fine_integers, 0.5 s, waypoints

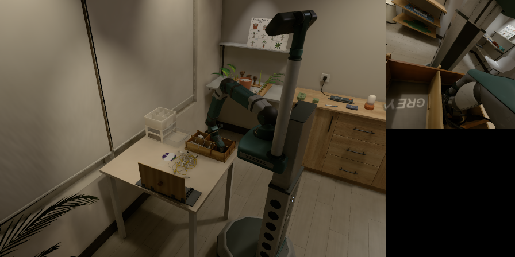R 418 -157 31, 2 -15 -99, -86 50 -9, 0, tips 16 44 124, 24 50 126, 7 47 125. Base. Camera -329 1239 1151, 50 -70 -51, -82 -58 0
41836,-15662,3116,15234,-26773,2161,0,1631,4437,12394,2376,5002,12563,725,4725,12466,0,0,0

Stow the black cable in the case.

41988,-15720,3564,15251,-26777,2165,0,1532,3836,12295,2377,5804,12564,725,5725,12466,6,-2,-3
